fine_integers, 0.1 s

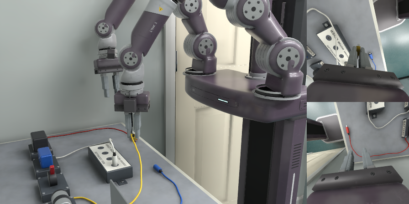R 414 -215 158, 0 20 -98, 100 0 0, 28. L 431 14 90, -2 -2 -100, -83 55 0, 12. Base. Camera 750 791 418, -43 -86 -27, -89 45 -1
41430,-21513,15758,-21152,-21205,-2165,2768,43072,1401,9028,14775,-27449,186,1170,0,0,0

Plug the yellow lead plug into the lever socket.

41418,-21538,15759,-21153,-21206,-2178,2768,43090,-1573,9751,12895,-30733,-1370,3,2,1,0
